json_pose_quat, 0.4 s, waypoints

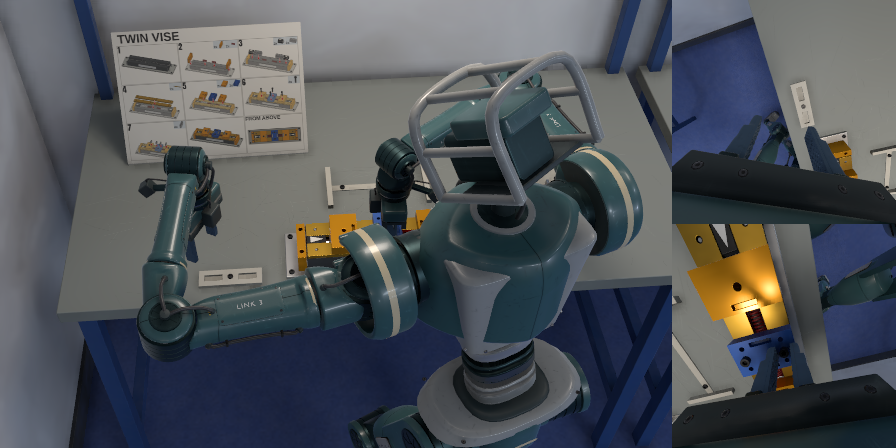R 302 46 90, -1 2 -100, -92 38 1, 18. L 363 414 176, 0 0 -100, 66 -75 1, 61. Base. Camera -687 597 1409, 60 -26 -75, -41 -91 -1
{"right": {"position": [0.302, 0.046, 0.090], "rotation": [0.002, -0.555, 0.832, 0.009], "gripper": 0.018}, "left": {"position": [0.363, 0.414, 0.176], "rotation": [0.003, 0.937, 0.351, 0.001], "gripper": 0.061}, "base": [0.000, 0.000, 0.000]}

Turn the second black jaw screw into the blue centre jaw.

{"right": {"rotation": [0.003, -0.718, 0.696, 0.011]}}
